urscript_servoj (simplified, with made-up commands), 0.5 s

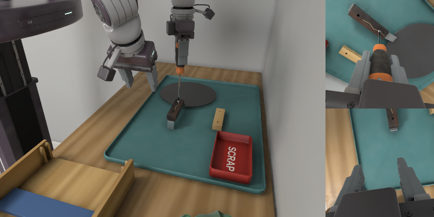R joints 6 34 41 71 42 46 -129, 489 -129 206, -1 48 -88, 100 1 -1, 55. L joints -12 47 21 69 0 43 -140, 538 83 206, 0 0 -100, -46 89 0, 30. Torso joints 908. Base. Camera 714 -661 456, -26 83 -49, 95 30 0
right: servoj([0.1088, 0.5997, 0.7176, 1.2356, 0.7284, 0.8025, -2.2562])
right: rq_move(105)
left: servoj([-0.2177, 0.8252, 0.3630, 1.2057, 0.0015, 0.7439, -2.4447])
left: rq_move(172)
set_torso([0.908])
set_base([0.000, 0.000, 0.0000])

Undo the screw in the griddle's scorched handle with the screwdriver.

right: servoj([0.1087, 0.6036, 0.7151, 1.2321, 0.7266, 0.8049, -2.2534])
left: servoj([-0.2240, 0.8192, 0.3742, 1.2142, -0.0098, 0.7299, -1.6438])
left: rq_move(199)
set_base([0.000, 0.000, -0.0001])
